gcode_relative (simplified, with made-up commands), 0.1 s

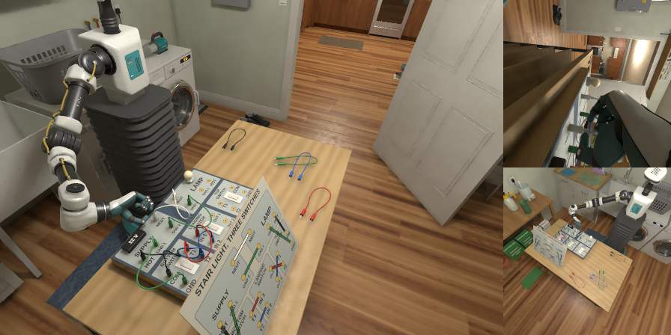R 497 -492 72, 79 28 -55, -26 96 13, 9, tips 17 30 106, 18 65 108, 6 43 74, -10 40 66, -21 39 60. Base. Camera 1027 -894 830, -29 68 -67, 91 41 3

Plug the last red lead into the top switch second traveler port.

G91 G1 X-5.6 Y-2.0 Z16.2 A0.0 B0.0 C0.0 S9.9
